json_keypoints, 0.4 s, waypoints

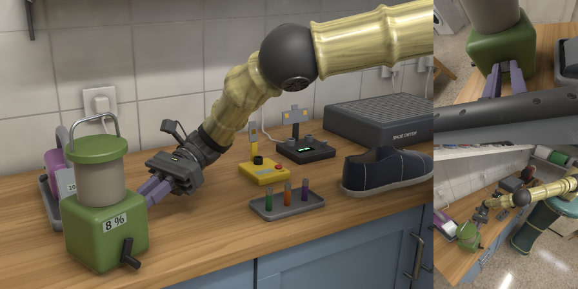R 584 -376 67, 88 35 -32, 37 -93 -1, 16. Camera 782 347 460, -42 -84 -36, -89 45 -1
{"arm": {"points": [478.1, -418.3, 105.4, 577.3, -359.5, 67.5, 590.4, -392.7, 67.3]}}

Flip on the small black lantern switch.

{"arm": {"points": [494.9, -412.4, 143.0, 581.2, -366.6, 72.7, 588.6, -385.3, 72.5]}}
